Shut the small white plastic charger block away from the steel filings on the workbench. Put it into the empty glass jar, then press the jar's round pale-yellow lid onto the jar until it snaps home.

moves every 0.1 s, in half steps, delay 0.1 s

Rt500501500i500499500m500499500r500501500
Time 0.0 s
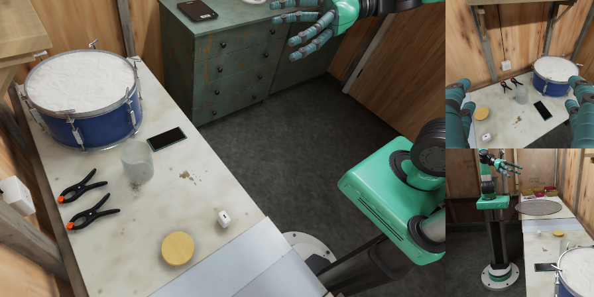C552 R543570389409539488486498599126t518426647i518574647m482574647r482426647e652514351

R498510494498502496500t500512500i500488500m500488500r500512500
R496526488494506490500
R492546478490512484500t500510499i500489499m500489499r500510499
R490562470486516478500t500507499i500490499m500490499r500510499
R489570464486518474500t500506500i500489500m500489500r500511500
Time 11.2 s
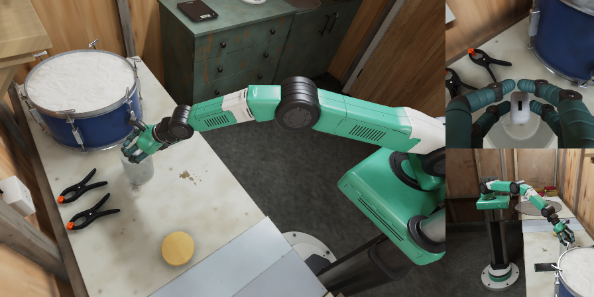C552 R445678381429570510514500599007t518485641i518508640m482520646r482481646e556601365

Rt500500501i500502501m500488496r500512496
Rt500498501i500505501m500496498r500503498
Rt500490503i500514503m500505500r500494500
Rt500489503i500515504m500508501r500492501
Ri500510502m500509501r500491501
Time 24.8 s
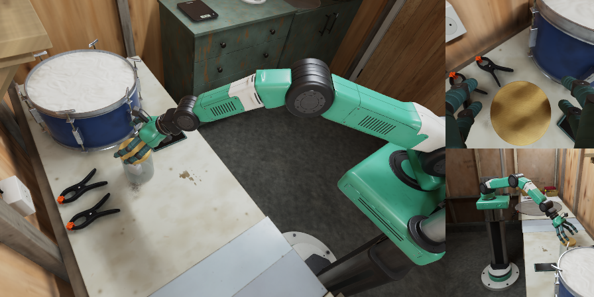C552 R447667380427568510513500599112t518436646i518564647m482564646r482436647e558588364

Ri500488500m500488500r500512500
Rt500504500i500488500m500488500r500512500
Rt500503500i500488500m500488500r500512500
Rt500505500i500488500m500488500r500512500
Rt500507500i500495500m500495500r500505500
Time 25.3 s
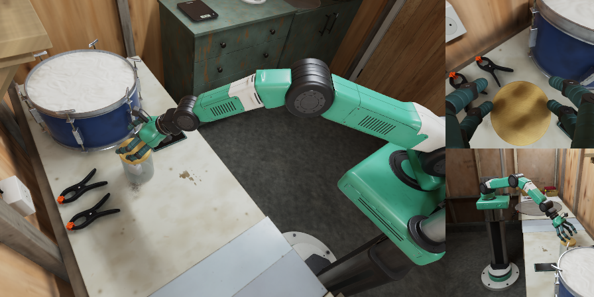C552 R447667380427568510513500599079t518450646i518545647m482545647r482455647e558588364

Rt500509500i500495500m500495500r500505500
Rt500509500i500496500
Rt500499500m500496500r500504500
Rt500513498i500477495m500477495r500523495
R500504500t500501500i500498500m500498500r500502500
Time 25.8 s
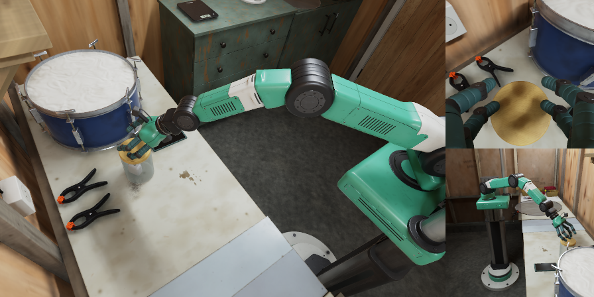C552 R447667380427568510513500599060t518460646i518537647m482537647r482463647e558588364

R500508500t500517498i500482496m500482496r500518496
R500512500t500498501i500511502m500511502r500489502
hold
hold
hold
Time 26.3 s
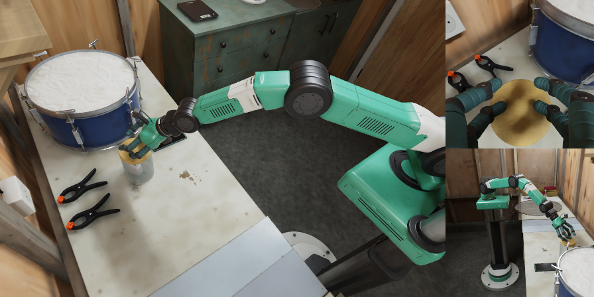C552 R447669380427568510513500599047t518467646i518530646m482530646r482469646e558590364

R500502500t500499500
R500512502
R498522502
R500528502
R500532500
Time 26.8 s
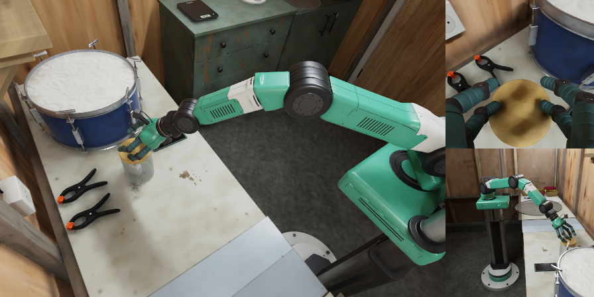C552 R447670380426567510513500599055t518464647i518536647m482535646r482464646e558591365

R500536500
R500540500m500501501r500501501
R500544500498500496500
R500546500m500502502
R500548500
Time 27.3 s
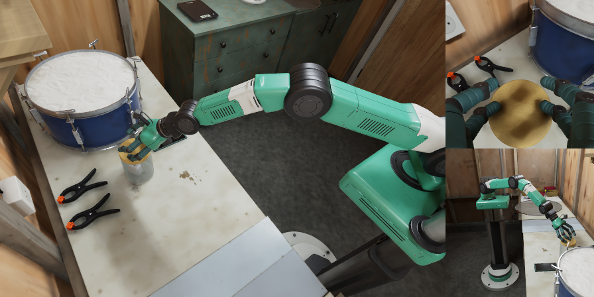C552 R447670380426566510513500599055t518464647i518536647m482535645r482464646e557592365

hold
hold
R500514500t500493500i500507500m500510502r500494502
R502478500t500481500i500519500m500525501r500479501
R506446500t500477500i500523500m500535499r500469499
R516420498m500525498r500478499
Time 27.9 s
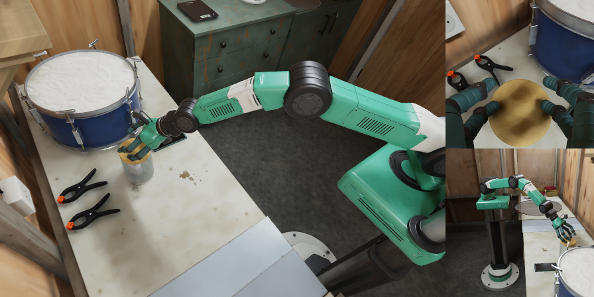C552 R447669380427568509513500599070t518457647i518543647m482543648r482457648e558589365

R536422493m500506499r500493499
R550430493m500496500r500502500
R558438491
R558448493m500497500
R546464493r500501500
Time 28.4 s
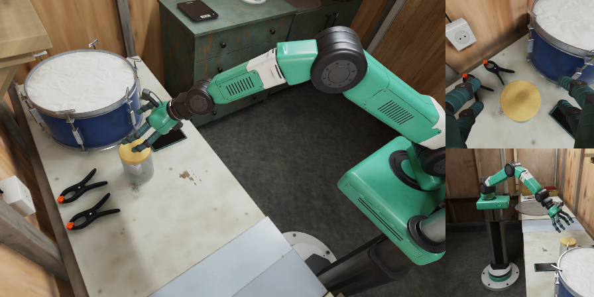C552 R457649379427567510514500599103t518440647i518560647m482562646r482439647e566567363

R530476498500500500500
R516488500
hold
hold
hold
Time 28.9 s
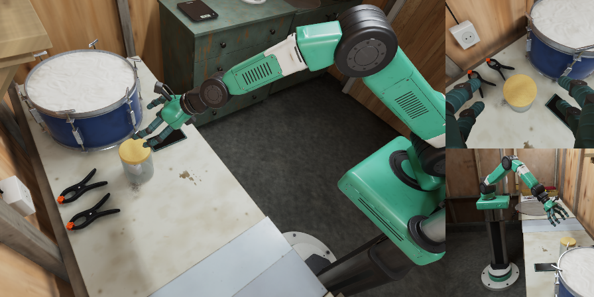C552 R464643378427568510514500599104t518440647i518560647m482560646r482440647e571558363

R500500500500500500500
hold
hold
hold
hold
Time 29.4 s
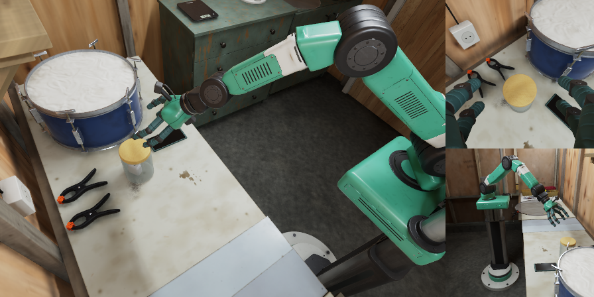C552 R464643378427568510514500599104t518440647i518560647m482560646r482440647e571558363

hold
hold
hold
hold
hold
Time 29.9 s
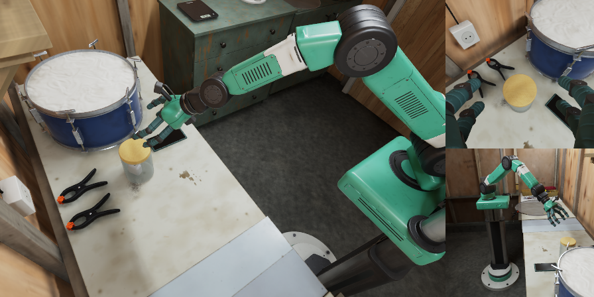C552 R464643378427568510514500599104t518440647i518560647m482560646r482440647e571558363

done
